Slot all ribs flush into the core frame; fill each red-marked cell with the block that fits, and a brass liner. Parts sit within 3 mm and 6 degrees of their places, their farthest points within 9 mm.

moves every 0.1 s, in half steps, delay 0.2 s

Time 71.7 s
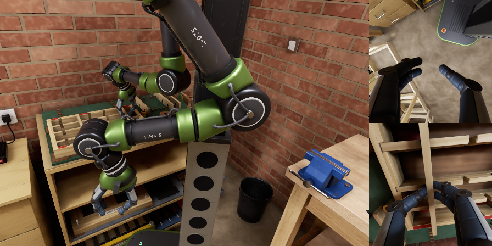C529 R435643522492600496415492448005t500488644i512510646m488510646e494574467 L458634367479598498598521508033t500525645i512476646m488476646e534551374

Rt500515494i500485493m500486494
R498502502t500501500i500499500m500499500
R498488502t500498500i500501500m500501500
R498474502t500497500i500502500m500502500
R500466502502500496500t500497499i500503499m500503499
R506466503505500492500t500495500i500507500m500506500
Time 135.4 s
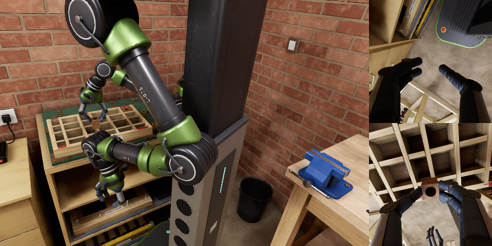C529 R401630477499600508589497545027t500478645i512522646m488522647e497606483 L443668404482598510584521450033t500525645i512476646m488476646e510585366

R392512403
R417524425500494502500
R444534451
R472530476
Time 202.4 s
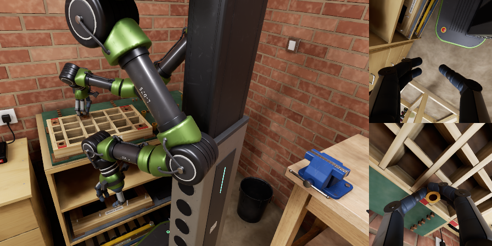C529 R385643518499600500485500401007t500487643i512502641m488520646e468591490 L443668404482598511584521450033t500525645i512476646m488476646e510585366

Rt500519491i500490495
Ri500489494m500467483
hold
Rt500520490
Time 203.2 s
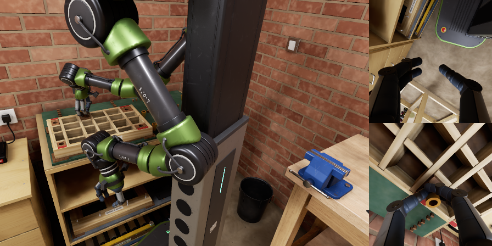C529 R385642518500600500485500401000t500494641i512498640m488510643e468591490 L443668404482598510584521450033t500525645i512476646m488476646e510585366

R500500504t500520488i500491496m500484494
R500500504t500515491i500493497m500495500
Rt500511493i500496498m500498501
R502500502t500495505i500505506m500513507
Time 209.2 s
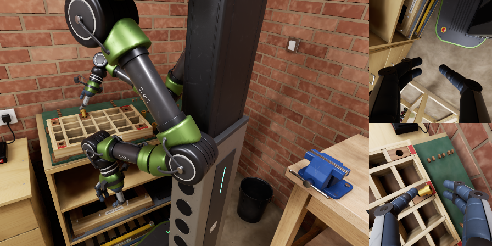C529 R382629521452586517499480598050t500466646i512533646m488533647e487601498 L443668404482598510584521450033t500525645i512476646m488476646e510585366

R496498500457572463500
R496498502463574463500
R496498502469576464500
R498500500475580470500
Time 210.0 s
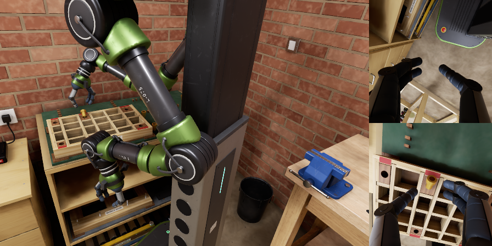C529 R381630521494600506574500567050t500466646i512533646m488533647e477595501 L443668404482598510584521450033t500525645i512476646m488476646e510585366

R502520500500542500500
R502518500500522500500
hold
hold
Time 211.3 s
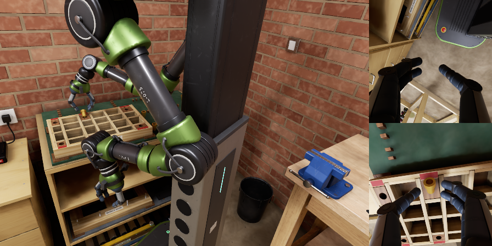C529 R381638521496600507588500548036t500473645i512528646m488526647e479597499 L443668404482598510584521450033t500525645i512476646m488476646e510585366

R502522500t500504500i500496500m500495500
R502514500t500505500i500496500m500495500
Rt500505500i500496500m500495500
Rt500499500i500496500m500495500
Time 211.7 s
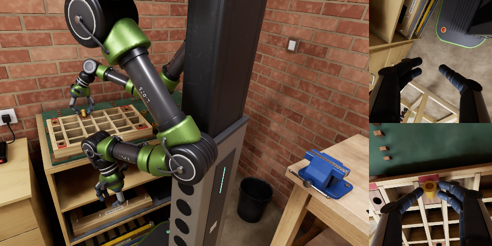C529 R381642522496600507588500548026t500478645i512523646m488520647e480597499 L443668404482598510584521450033t500525645i512476646m488476646e510585366

Rt500498500i500496500m500495500
Ri500496500m500500499
Ri500496500m500501500
Ri500496500
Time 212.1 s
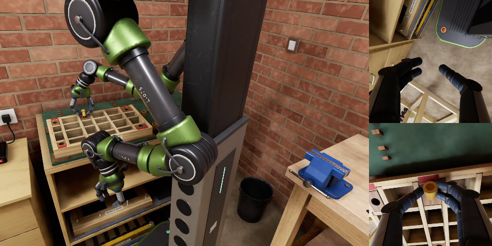C529 R381643522496600507588500548022t500478645i512518646m488516646e480597499 L443668404482598510584521450033t500525645i512476646m488476646e510585366

Rt500501500i500501500m500499500
R502496500t500514495i500491497m500490497
R502492500t500526488i500482492m500480492
R502488500502500502500t500532482i500474488m500475488
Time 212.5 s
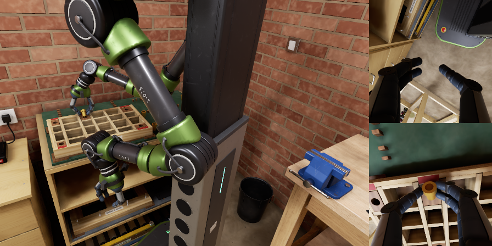C529 R381643522496600507588500548020t500479645i512518646m488516646e480597499 L443668404482598510584521450033t500525645i512476646m488476646e510585366

R502482498506500503500t500529484
R504482496515500509500t500527486i500471487
R505484492525500514500t500526487i500471486
R509488489538500521500
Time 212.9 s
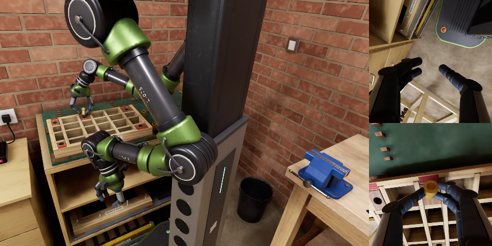C529 R381641522494599510588500548013t500484642i512518646m488512645e481598498 L443668404482598510584521450033t500525645i512476646m488476646e510585366

R509490485548500526500
R513494483557500531500
R512496481561500535500
R512500481565500535500
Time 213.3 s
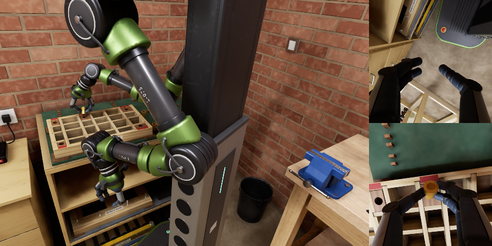C529 R382639520480591537588500548013t500484643i512518646m488512645e490603491 L443668404482598510584521450033t500525645i512476646m488476646e510585366

R513502483565500535500
R513504483563500535500
R511506483559500533500
R511506483553500530500
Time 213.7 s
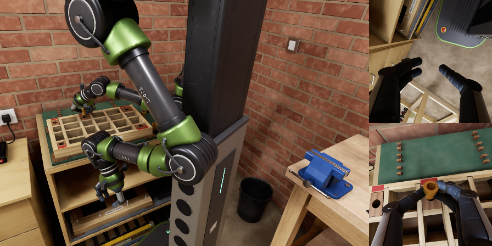C529 R383639518465567566588500547013t500484643i512518646m488512645e503607485 L443668404482598510584521450033t500525645i512476646m488476646e510585366

R507506485544498524500
R505504490529498516500
R503502494517498509500
R502500498t500525488i500470485
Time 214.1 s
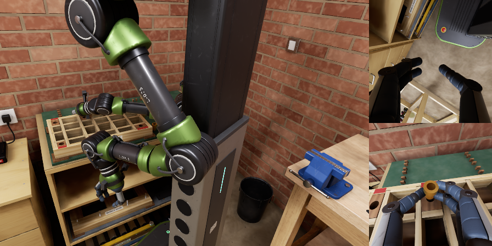C529 R384640516458546578588500548013t500484643i512518646m488512645e509608483 L443668404482598510584521450033t500525645i512476646m488476646e510585366

hold
hold
hold
R500498502501500492500
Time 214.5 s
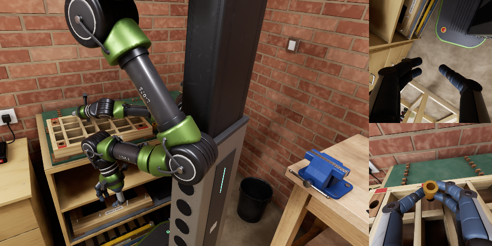C529 R384640516457544579588500548013t500484643i512517646m488512645e509609483 L443668404482598510584521450033t500525645i512476646m488476646e510585366

R500500500501500486500
R498502500502500480500
R500504498502500478500
R500504498502500478500
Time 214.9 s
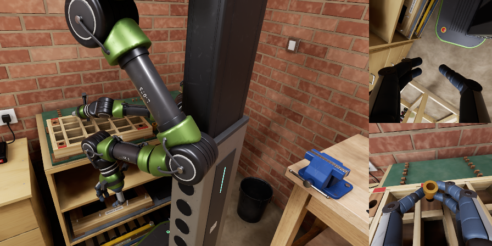C529 R384640516460546579588494548013t500484643i512517646m488511645e508608483 L443668404482598510584521450033t500525645i512476646m488476646e510585366

R500504498502500482500
hold
hold
hold
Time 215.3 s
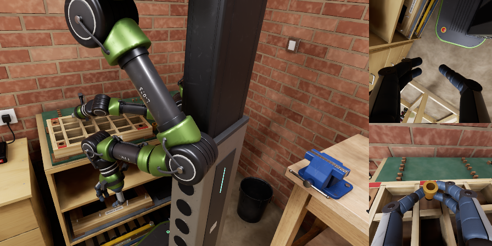C529 R384641516465549580586484548013t500484643i512517646m488511645e505608483 L443668404482598510584521450033t500525645i512476646m488476646e510585366

hold
R500500500
R500500502i500470484m500480491
R500504502
R502506502
R502508500
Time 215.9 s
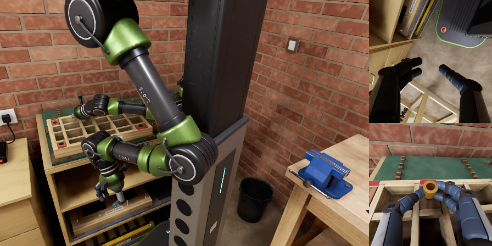C529 R384642516465549580586484548013t500483643i512517646m488511645e504608483 L443668404482598510584521450033t500525645i512476646m488476646e510585366

R502508500
R502508500
hold
R502504500
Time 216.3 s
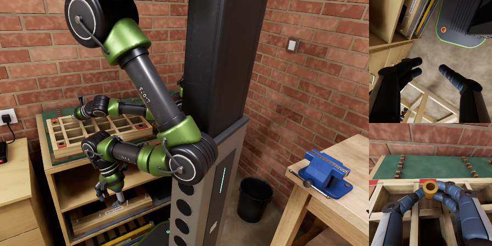C529 R384643516465549580586484548013t500483643i512517646m488511645e504608483 L443668404482598510584521450033t500525645i512476646m488476646e510585366

hold
hold
Rt500514495i500484494m500490496
Rt500499500i500499500m500499500
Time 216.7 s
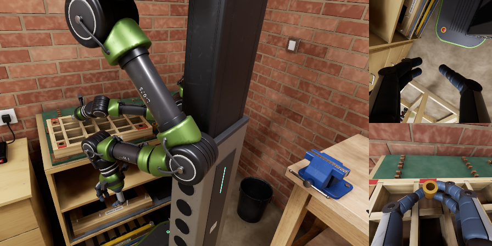C529 R384643516465549580586484548013t500483643i512516646m488511645e504608483 L443668404482598510584521450033t500525645i512476646m488476646e510585366

R500500500t500499500i500501500m500501500
Rt500498500i500502500m500502500
R500498502t500497500i500503500m500504500
R500496502t500492500i500508499m500512500
R502492502496500498500t500491501i500508500m500515501
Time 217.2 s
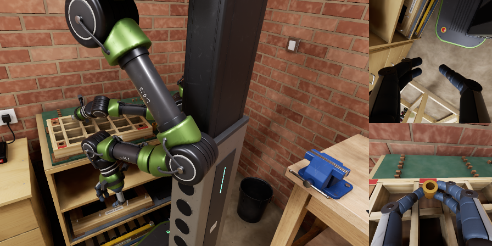C529 R384643516465549580586484548019t500481644i512519647m488514646e504608483 L443668404482598510584521450033t500525645i512476646m488476646e510585366

R502486500492500497500t500495501i500506500m500510501
R502474502479502494500t500498501
R500464502467502489500t500499501
R498456504452502484500
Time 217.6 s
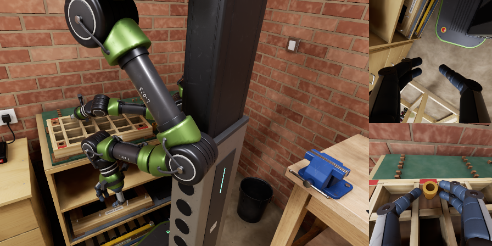C529 R384642516466551579586484548037t500473645i512526646m488526646e504608483 L443668404482598510584521450033t500525645i512476646m488476646e510585366

R496452502444500479500
R494456502436500475500
R492458501432500476500
R486470497430500474500
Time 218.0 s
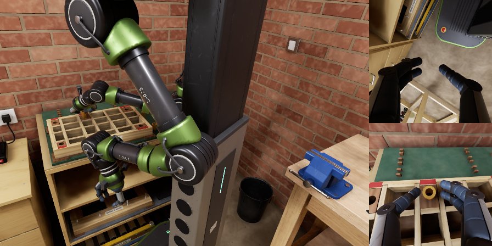C529 R383635517474576560585489551038t500472645i512527646m488527646e498606486 L443668404482598510584521450033t500525645i512476646m488476646e510585366

R480480496430500474500
R475490494432502474500
R473498494438502477500
R477504494446502480500
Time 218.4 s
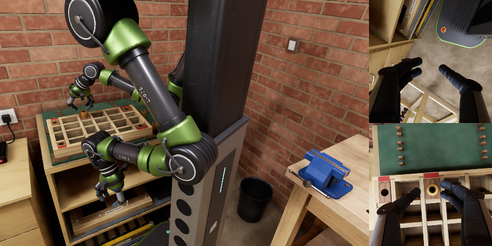C529 R381632515486595527585497553038t500472645i512527646m488527646e485601492 L443668404482598510584521450033t500525645i512476646m488476646e510585366

R484506495457500486500
R492504497471500490500
hold
hold
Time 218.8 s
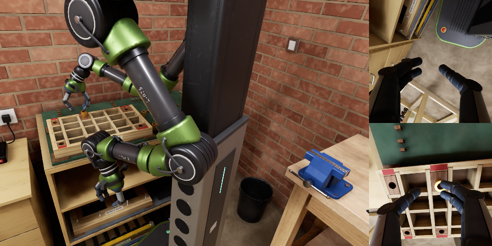C529 R377633514496600501585503553038t500472645i512527646m488527646e476595498 L443668404482598510584521450033t500525645i512476646m488476646e510585366

hold
hold
hold
hold
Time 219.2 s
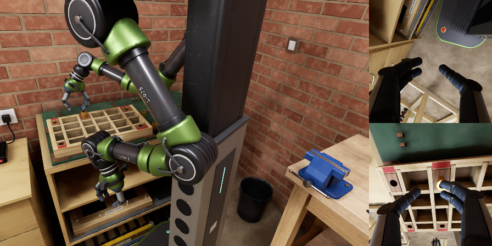C529 R377633514497600498585504552038t500472645i512527646m488527646e475595499 L443668404482598510584521450033t500525645i512476646m488476646e510585366

hold
R502500500
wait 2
R502508498
R502512498
R504516498
R504514498
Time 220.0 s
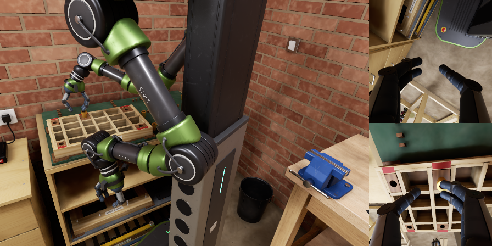C529 R377635514497600498585504552038t500472645i512527646m488527646e475595499 L443668404482598510584521450033t500525645i512476646m488476646e510585366

R504514500
R506518500i500501501
R506522501m500502501
R506526501i500504502
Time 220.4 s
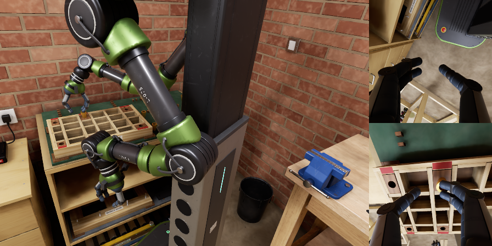C529 R377636514496600499585504552035t500472645i512524645m488524645e475595499 L443668404482598510584521450033t500525645i512476646m488476646e510585366

R506532501m500505502
R506538501i500507503m500507502
R508542501i500510503m500509503
R510550501i500512504m500511503
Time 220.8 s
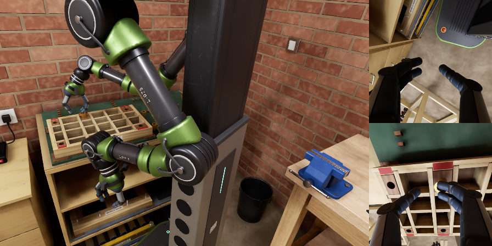C529 R377637514496600499585504552031t500472645i512520644m488520644e475595499 L443668404482598511584521450033t500525645i512476646m488476646e510585366

R512558501i500513504m500513504
R512564501i500516505m500515505
Ri500519506m500516506
R512562503i500521507m500518507
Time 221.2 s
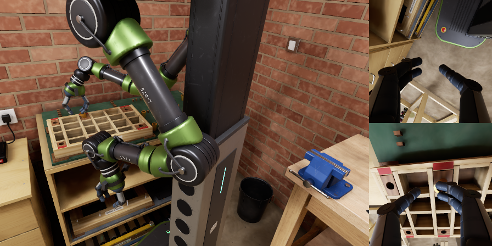C529 R377638513496600500585504552030t500472645i512518643m488520643e475595498 L444668403482598511584521450033t500525645i512476646m488476646e510585366

Ri500524507m500519507
R512558503i500526507m500521507
R508544503i500528507m500523507
R506528503i500530507m500524508
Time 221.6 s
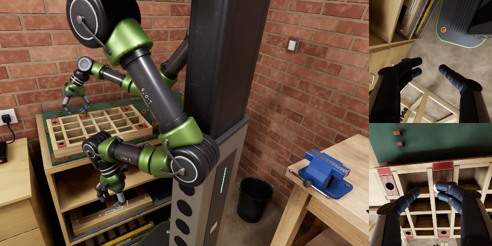C529 R377638513496600501585503552030t500472645i512518643m488520643e475595498 L444668403482598511584521450033t500525645i512476646m488476646e509585366

R506526505i500531507m500525508
R509528507i500531506m500525507
Ri500530504m500523505
Ri500529503
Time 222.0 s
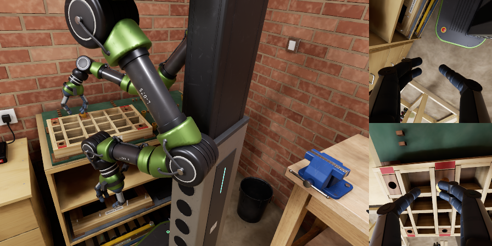C529 R376637513497600500585503553036t500472645i512524647m488526647e474594498 L443668403482598511584521450033t500525645i512476646m488476646e510585366

Ri500528502m500521503
Rm500521502
R515532511i500529501
R517528511
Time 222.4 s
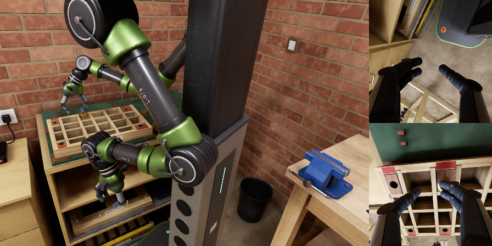C529 R376637513496600499585504553037t500472645i512525647m488527648e474594499 L443668403482598511584521450033t500525645i512476646m488476646e510585365

R517524511i500529501
R513510507i500516500m500511501
R508502503i500490499m500508500
R508500503i500478498m500507500
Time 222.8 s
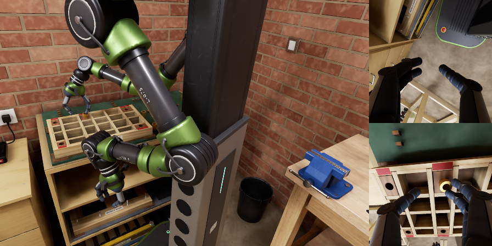C529 R377638514498600499585503552055t500472645i512552649m488536649e475595499 L443668404482598511584521450033t500525645i512476646m488476646e510585366

R506498503i500477498m500504500
R504494502m500494499
R502492500i500491499m500487498
Ri500491499m500487498
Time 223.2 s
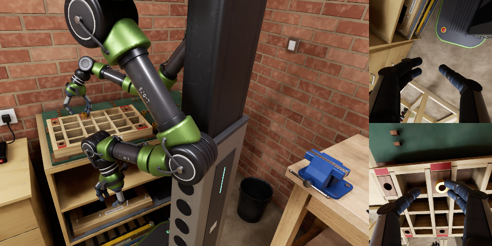C529 R378638515497600498585503552046t500472645i512532647m488538648e476595499 L443668404482598510584521450033t500525645i512476646m488476646e510585366

Ri500492498
Ri500493499m500493499
Rm500493499
Ri500494499m500492499
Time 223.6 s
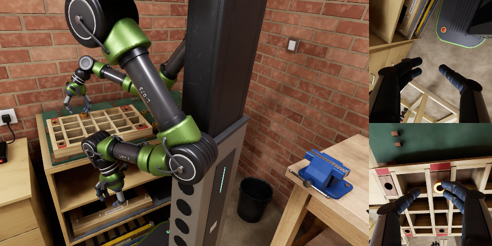C529 R378637515497600498585504552041t500472645i512528647m488532647e476595499 L443668404482598510584521450033t500525645i512476646m488476646e510585366

Rm500492498
R500496498i500498499m500495499
R502492498i500502500m500501500
R498494496i500504501
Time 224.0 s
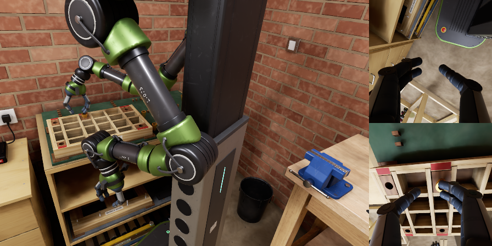C529 R378637514497600498585504552035t500472645i512523646m488524646e476595499 L443668404482598510584521450033t500525645i512476646m488476646e510585366

R495498492
R493504493
R498508494m500501500
R502510498
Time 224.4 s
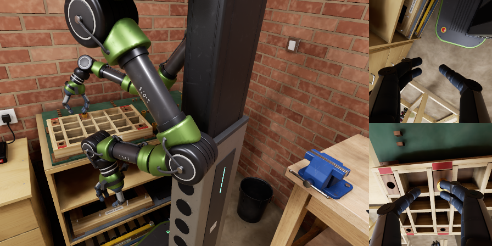C529 R377637513497600498585504552037t500472645i512526647m488526646e475595499 L443668404482598510584521450033t500525645i512476646m488476646e510585366

R506510501
R508510503
R510512503
R508514503
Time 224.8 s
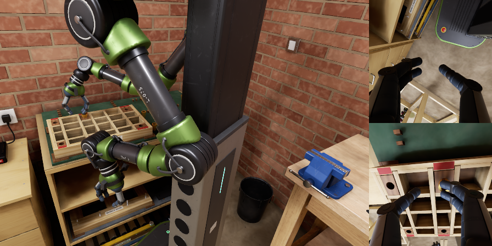C529 R377638513497600498585504552037t500472645i512525646m488527646e476595499 L443668404482598510584521450033t500525645i512476646m488476646e510585366

R506518501i500503501
R504522502i500505502
R504526500i500506502
Ri500507502
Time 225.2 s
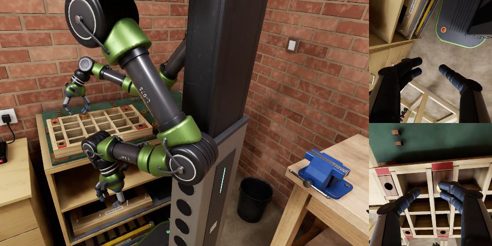C529 R377639514497600499585504552035t500472645i512523645m488525645e476595499 L443668404482598510584521450033t500525645i512476646m488476646e510585366

Ri500508503m500503502
R504524500i500509503
Ri500510504m500503503
Ri500511504m500504503
Ri500512504
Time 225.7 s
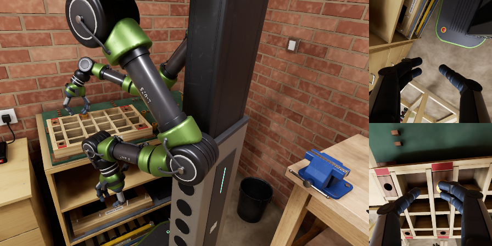C529 R377639514497600499585503552035t500472645i512523645m488526645e476595499 L443668404482598511584521450033t500525645i512476646m488476646e510585366

hold
Ri500511503m500504502
Ri500511503
R508524499i500512503
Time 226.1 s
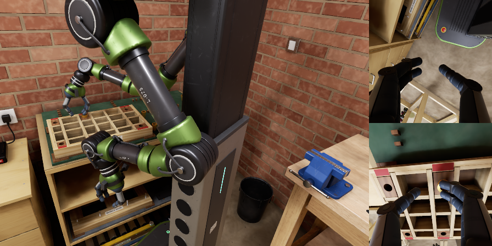C529 R377640514497600499585503552037t500472645i512525646m488527646e476595499 L443668404482598511584521450033t500525645i512476646m488476646e510585366

R508530499
R510538501
R510540501i500510502
R510544499
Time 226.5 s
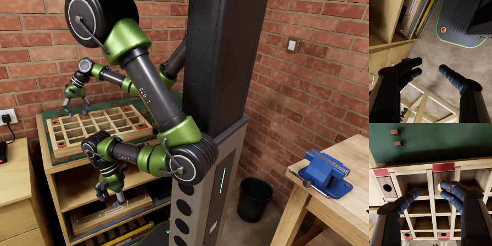C529 R377640514497600499585503552038t500472645i512527647m488527647e476595499 L443668404482598511584521450033t500525645i512476646m488476646e510585366

R510544499
R508544499
Ri500512503m500504503
R506530498
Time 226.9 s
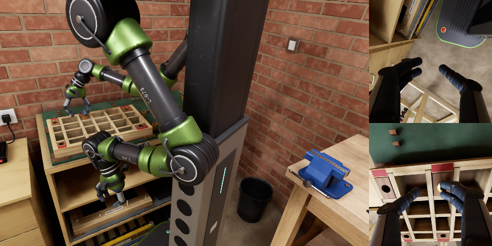C529 R377641514497600500585503552037t500472645i512526646m488526645e475595499 L443668404482598511584521450033t500525645i512476646m488476646e510585366

R504510498
R502502498
Ri500512503m500505503
hold
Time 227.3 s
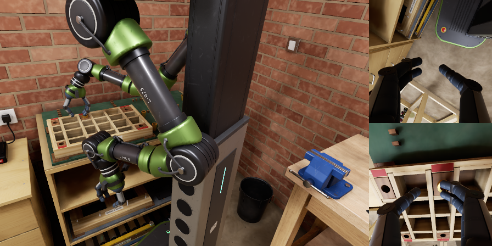C529 R377641514498600500585502553039t500472645i512529647m488527647e475595499 L443668404482598510584521450033t500525645i512476646m488476646e510585366

R506506500
Ri500505501m500502501
Ri500504501
R508504503t500495500i500508500m500507500
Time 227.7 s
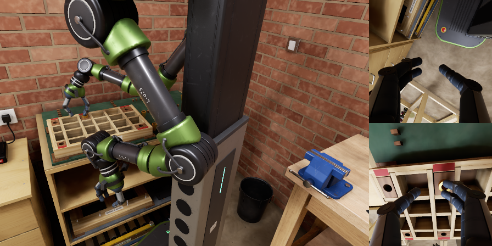C529 R377640514497600499585503553042t500472645i512533648m488529648e475595499 L443668404482598510584521450033t500525645i512476646m488476646e510585366

R519488510t500494500i500509500m500509500
R538474525498502500500i500509499m500510499
R566468551498504500500i500503499m500505499
R597474574500508500500i500495499m500499499
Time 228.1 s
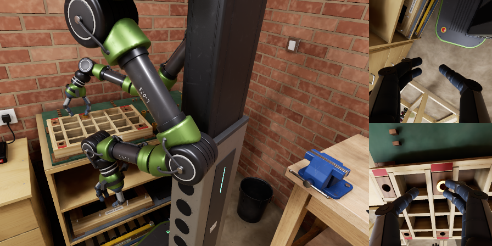C529 R380638516497600498585504552055t500467645i512540648m488537648e477596499 L443668404482598510584520450033t500525645i512476646m488476646e510585366

R620486592500514498500i500493499m500496499
R631492601500518498500
R633496605500520498500
R633500605502522498500
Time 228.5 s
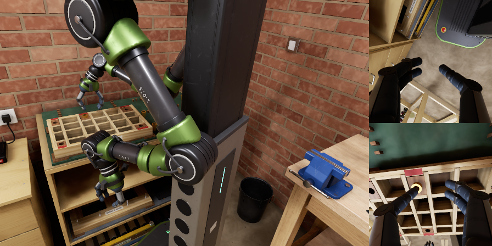C529 R396636528497600498588504547051t500466645i512535647m488534647e488601501 L443668404482598510584521450033t500525645i512476646m488476646e510585366

R633500605502524498500i500499500
R635500603502524498500
R635500603500524498500
R635500605500522498500
